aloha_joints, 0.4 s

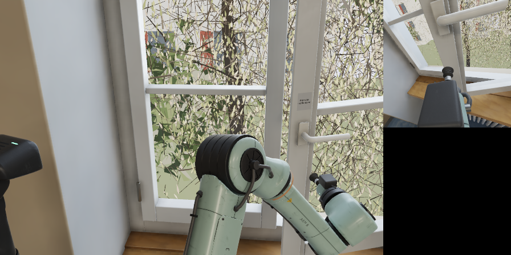R joints -37 33 -34 117 -53 -85 38, 859 179 1262, 42 91 0, 91 -42 0, 40. Camera 48 -418 1858, 52 74 -42, 81 -59 -4
[-0.645, 0.580, -0.589, 2.044, -0.930, -1.480, 0.660, 1.00]

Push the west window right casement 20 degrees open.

[-0.637, 0.568, -0.620, 2.081, -0.961, -1.522, 0.653, 1.00]
